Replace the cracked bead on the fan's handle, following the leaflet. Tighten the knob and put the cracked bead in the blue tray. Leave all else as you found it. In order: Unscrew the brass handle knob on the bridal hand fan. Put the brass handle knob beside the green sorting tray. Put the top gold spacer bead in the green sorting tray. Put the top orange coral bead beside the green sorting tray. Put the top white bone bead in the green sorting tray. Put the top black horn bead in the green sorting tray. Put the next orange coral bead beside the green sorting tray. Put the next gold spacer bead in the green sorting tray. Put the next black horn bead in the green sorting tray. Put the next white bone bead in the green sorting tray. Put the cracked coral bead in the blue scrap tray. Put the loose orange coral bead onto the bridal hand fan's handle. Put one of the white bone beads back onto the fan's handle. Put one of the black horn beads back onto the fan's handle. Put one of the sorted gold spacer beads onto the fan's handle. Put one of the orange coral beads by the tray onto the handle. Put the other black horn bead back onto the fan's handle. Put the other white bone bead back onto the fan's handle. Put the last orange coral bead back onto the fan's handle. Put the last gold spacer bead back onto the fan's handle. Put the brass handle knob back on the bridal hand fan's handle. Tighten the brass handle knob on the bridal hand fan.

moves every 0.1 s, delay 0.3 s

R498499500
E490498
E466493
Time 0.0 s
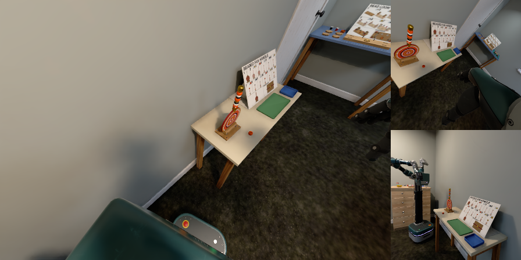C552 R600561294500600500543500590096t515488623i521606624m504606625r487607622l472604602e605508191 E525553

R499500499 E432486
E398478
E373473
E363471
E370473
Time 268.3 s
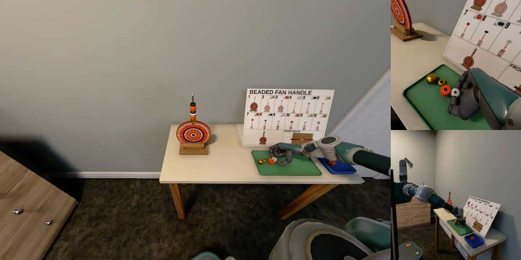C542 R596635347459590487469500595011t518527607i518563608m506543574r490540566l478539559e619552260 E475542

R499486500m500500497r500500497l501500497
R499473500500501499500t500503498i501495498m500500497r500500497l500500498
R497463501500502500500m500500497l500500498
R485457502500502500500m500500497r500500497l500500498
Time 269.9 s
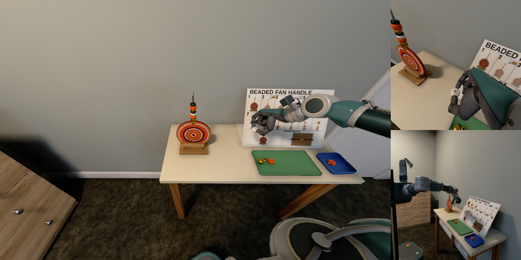C542 R558588355459591494485500599010t518529607i518564608m506544564r490541558l478541552e616535261 E475542

R455464509500505501500
R457465508500504500500
R460466508501504500500
R462467508501505501500e463563569
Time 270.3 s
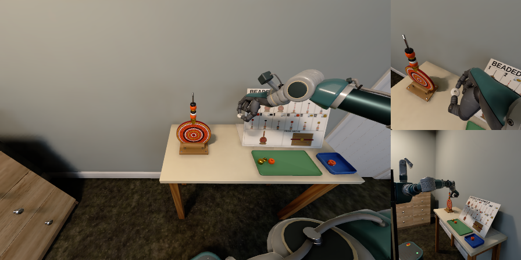C542 R540574358458591496491501600010t518529607i518564608m506544564r489542557l478541552e614540274 E475542

R460466508500506501500e451549569
R455468508500505500500
R451475507500503499500
R452486507501502499500
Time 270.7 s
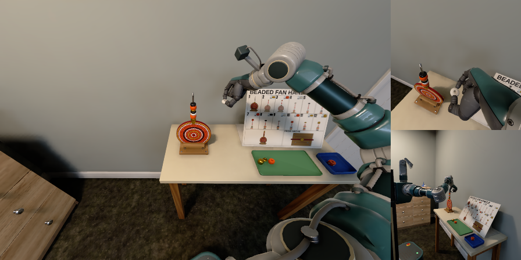C542 R525560362457590499498500600010t518529606i518563608m506544564r489542557l478541552e600563300 E475542

R456495507
R465501505t500502499i501496499m500500501r500500501l501500501
R475504503t500501499m500500502r500500502l501500502
R486503501m500500503
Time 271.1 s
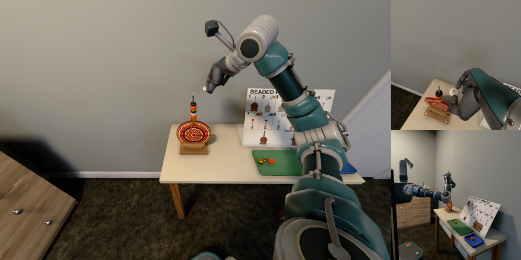C542 R506552365457590501502500600010t518529606i518563608m506544564r489542557l478541552e580566318 E475542

Rr500499502l500499502
Ri500496498
hold
hold
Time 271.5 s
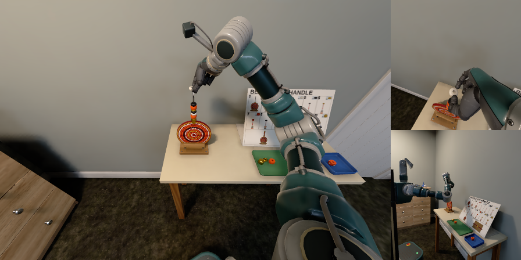C542 R497553367458591501502500600010t518529606i518563608m506544566r490542559l479541554e575566321 E475542

hold
hold
hold
hold
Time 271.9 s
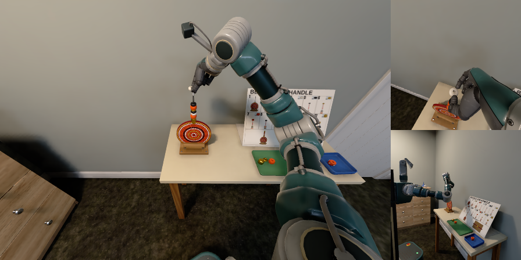C542 R497553367458591501502500600010t518529606i518563608m506544567r490541560l478540555e575566321 E475542

R500500498
R501501498
R503502497
R504502497
R503503498
R501504498
R500505498
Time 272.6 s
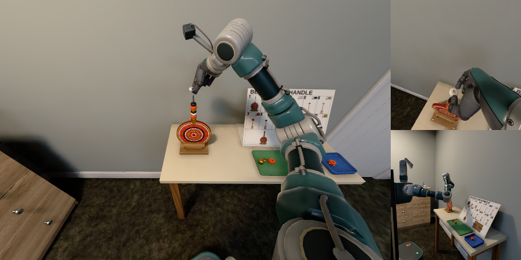C542 R499554367457590501503500600010t518529606i518563608m506544567r490541560l478540555e576567320 E475542

R500504498
R500504499
R499505499
R499504499
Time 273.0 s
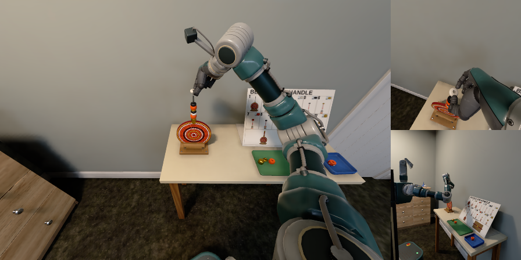C542 R499556367458591501502500600010t518529606i518563608m506544567r490541560l478540555e578568319 E475542

hold
R500500498
hold
hold
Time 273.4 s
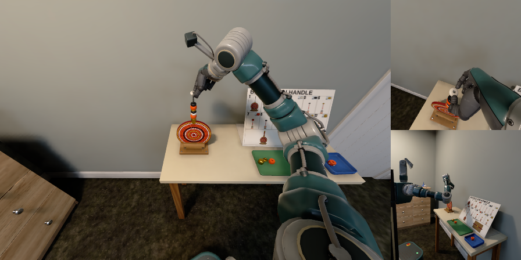C542 R499558367457591501502500600010t518529606i518563608m506544567r490541560l478540555e578568319 E475542

R499505499
R499511499
R500518498
R500519498
R499517498
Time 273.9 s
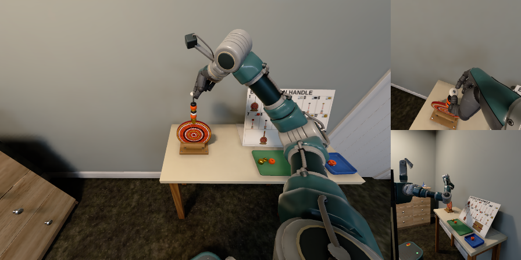C542 R499560367458591501503500600010t518529606i518563608m506544567r490541560l478540555e579569318 E475542

R499511498
R499505499
hold
R499500499499500500500
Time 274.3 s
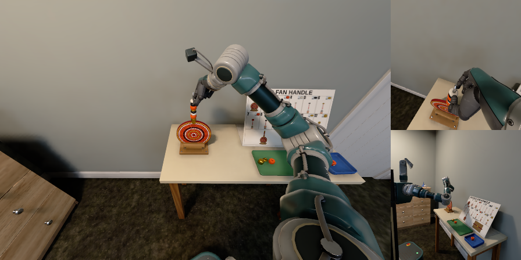C542 R499567367458591501503500600010t518529606i518563608m506544567r490541560l478540555e582572316 E475542

hold
hold
Rt499501500i501497499m500500501
R499500498500501500500i500499500m500500501
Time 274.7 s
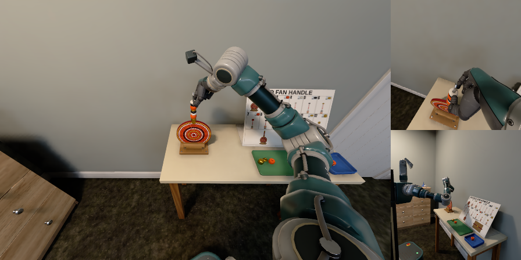C542 R499567367457590501503501600010t518529606i518563608m506544567r490541560l478540555e582572316 E475542

Rt500499500i500501500m500500499
R500499499t500498500m500500499
R506498499t500497500i499502500
R514496498t500496500i499505500m500500501r500500501
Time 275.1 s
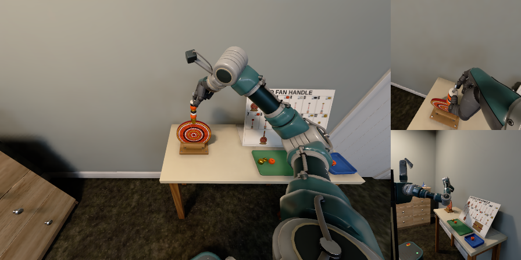C542 R499567367457590501504501600010t517529607i518563608m506544568r490541560l478540555e581572316 E475542

R527497496t499492500i499510499m500499504r500500502l500500502
R538500495501501500500t499494500m500499505r500500503l501499503
R544510492500505500500m500500505e547484460
R544520488500510500500r500500502l501499502
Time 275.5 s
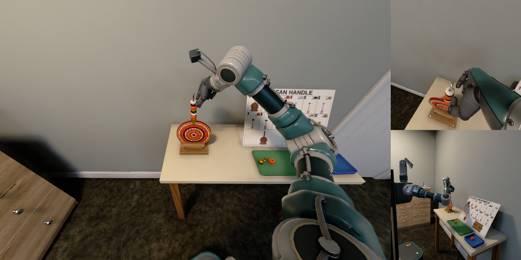C542 R505566366457590501504501600018t517524607i517568608m506544568r490541561l478540555e586571313 E475542

R543528485500512499500m500500502r500500502l500500502
R543532484500512499500
R543533484499511500500m500500501e531426437
R544533484499511500500r500499501e517432444
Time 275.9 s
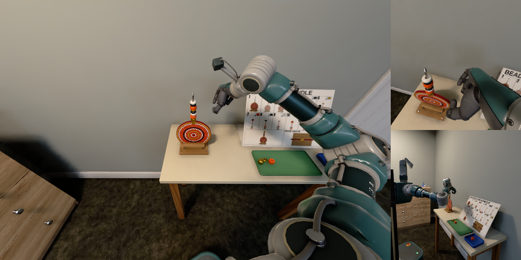C542 R522574363458590506515500599024t517520607i517574607m506544573r490541564l479539558e605561294 E475542

R545533484500512500500e508448452
R545533484500512500500
R544533484500512500500
R544534485499512500500
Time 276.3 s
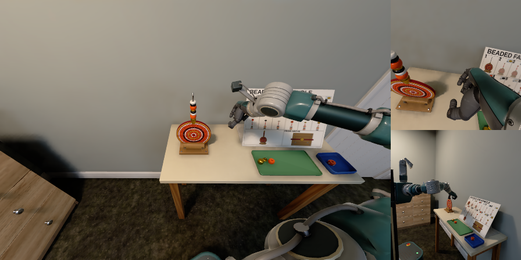C542 R541588358460591513531500595024t517520606i517574607m506544574r490540566l478539559e614536272 E475542

R544534485499512500500
R544534485500512499500
R544533485500512499500
R544533485500512499500
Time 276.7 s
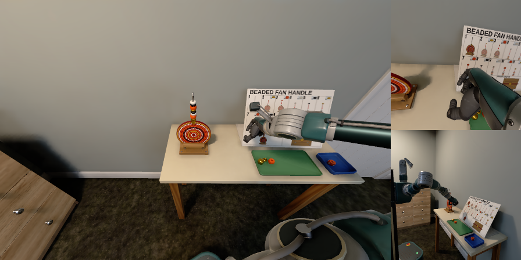C542 R559602352462590519547501588024t517520606i517574607m506544574r490540566l478539559e614527261 E475542

R544533485500512500500
R542534486500512500500
R534533488500510499500
R524531491499507499500
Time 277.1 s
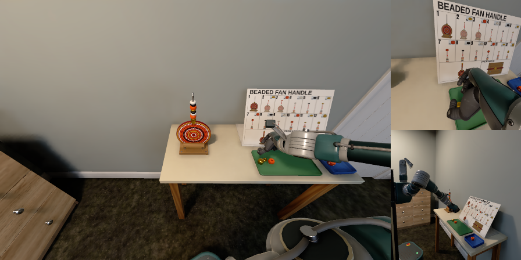C542 R578616347466590526561500579024t517520606i517574607m506544574r490540566l478539559e615528254 E475542

R513525495499504499500
R505519498
R501510499
hold
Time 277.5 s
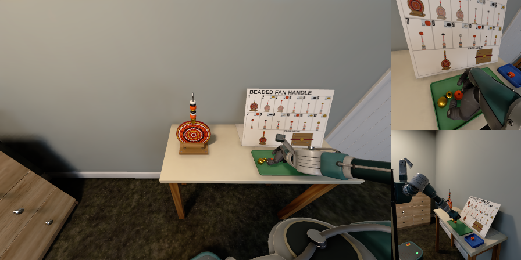C542 R589628343469591529570501572024t517520606i517574607m506544574r490540566l478539559e617534254 E475542

hold
hold
hold
hold
hold
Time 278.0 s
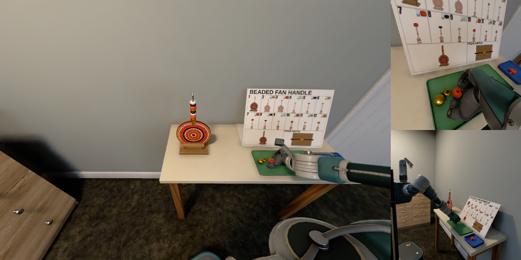C542 R589631343470591529570500572024t517520606i517574607m506544574r490540566l478539559e617535255 E475542

R499500501
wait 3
R501500500
R503502501
R505506501
R504510500
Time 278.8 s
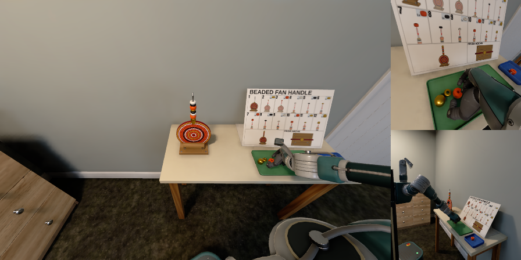C542 R589631343470591529570500572024t517520606i517574607m506544574r490540566l478539559e617535255 E475542

R502510500
R501507500
R500503500
hold
